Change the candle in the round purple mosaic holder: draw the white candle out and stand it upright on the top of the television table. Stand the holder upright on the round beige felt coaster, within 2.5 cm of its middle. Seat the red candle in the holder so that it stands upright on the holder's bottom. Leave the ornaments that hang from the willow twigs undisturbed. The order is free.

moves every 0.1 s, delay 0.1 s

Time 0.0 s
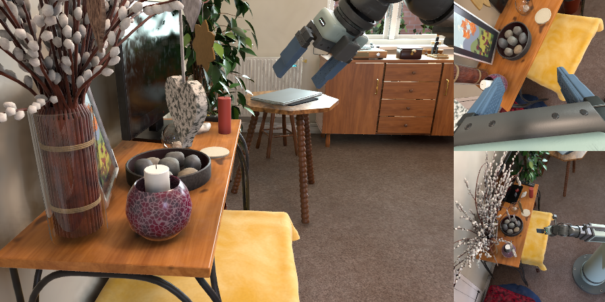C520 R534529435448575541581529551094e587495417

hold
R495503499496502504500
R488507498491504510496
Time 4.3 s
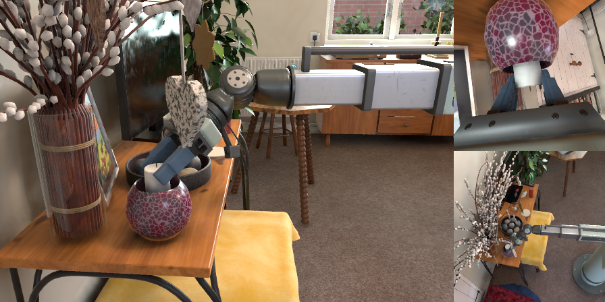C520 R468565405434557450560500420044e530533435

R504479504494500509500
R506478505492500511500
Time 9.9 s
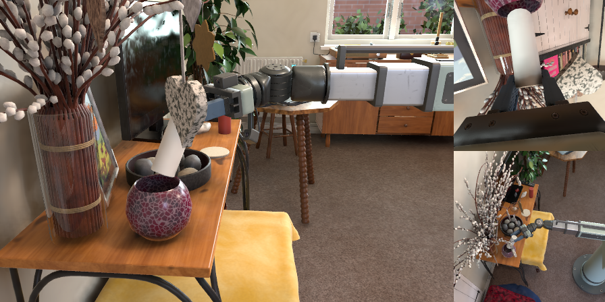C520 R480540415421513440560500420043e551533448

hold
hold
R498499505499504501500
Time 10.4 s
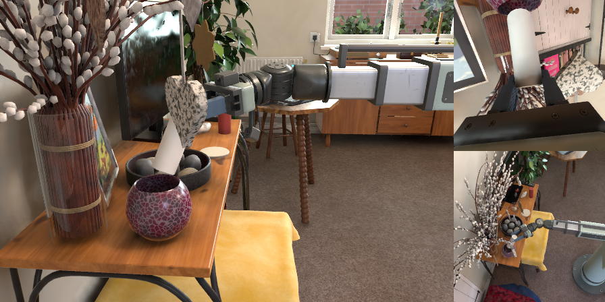C520 R480540415419512442558500419043e551533448

R491500518501516499500
R485504518501517497500
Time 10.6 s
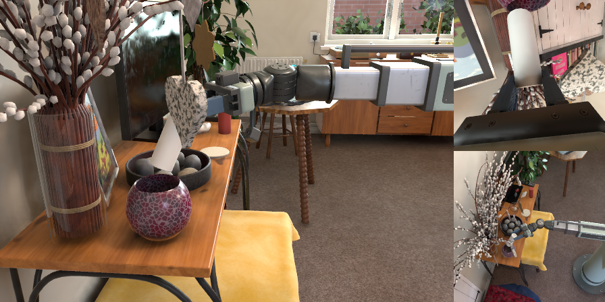C520 R478540419414512450550500413043e553533447

R481507516501517495500
R479508513502515494500
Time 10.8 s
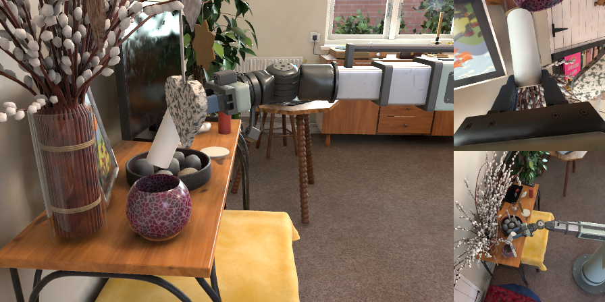C520 R475541423409514462539500408043e553533444

R480508510502512494500
R480509508501511494500
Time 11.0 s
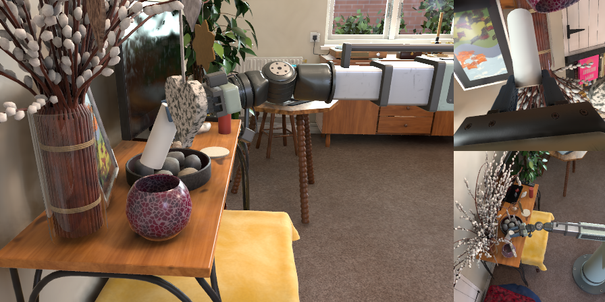C520 R471543426406519473528500404043e550532441

R479513507501510492500
R478516507501509489500
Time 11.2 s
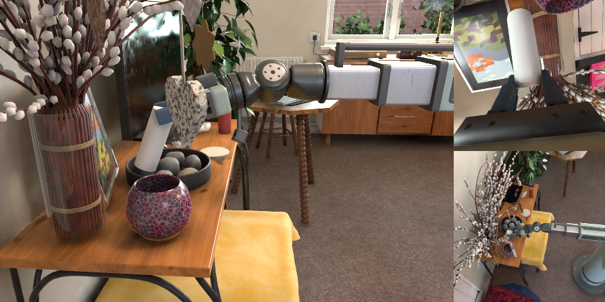C520 R465545428405525483518500402043e543531438

R476521507502507486500
R477524505502505485500
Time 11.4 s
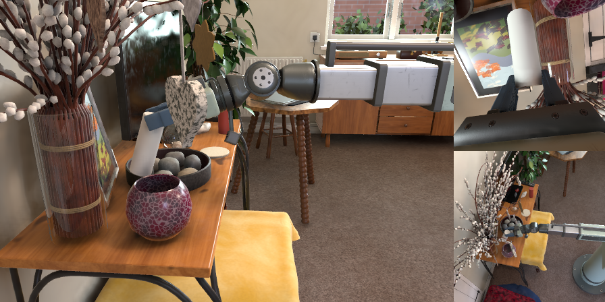C520 R460549429407534489512500401043e537530436

R479525503501504485500
R482523503501503486500
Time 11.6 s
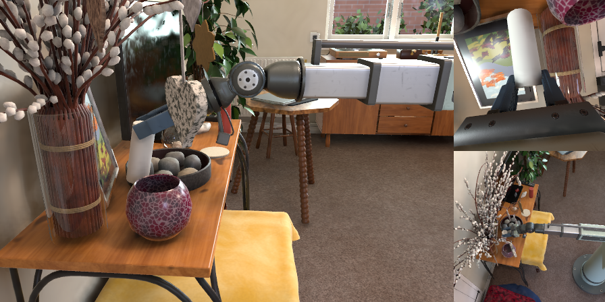C520 R456554430410542492509500400043e533530436

R486522502500502489500
R491521501500502493500
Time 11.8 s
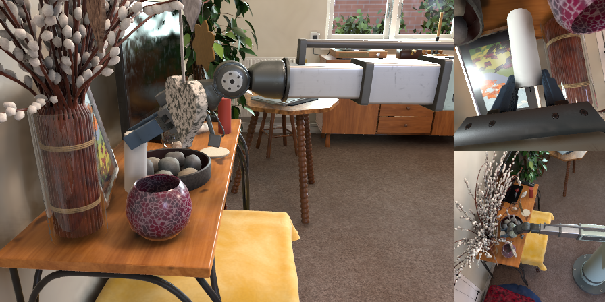C520 R452559430415552494507500400043e526530435

R496518501
R499515501
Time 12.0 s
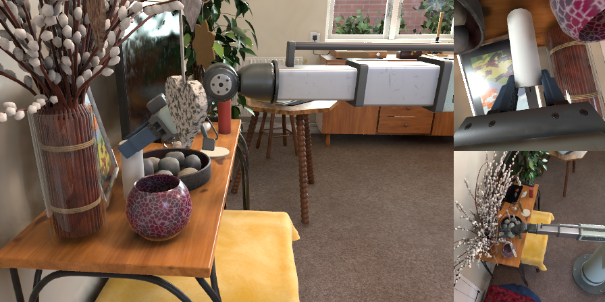C520 R449565431418557496505500400043e521533434

R500509500
hold
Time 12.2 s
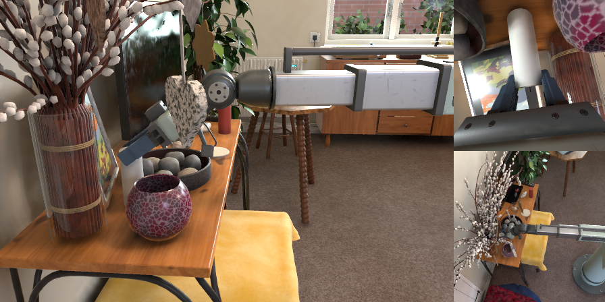C520 R449567431418557496505500400043e521534434

hold
R500501500500500499521
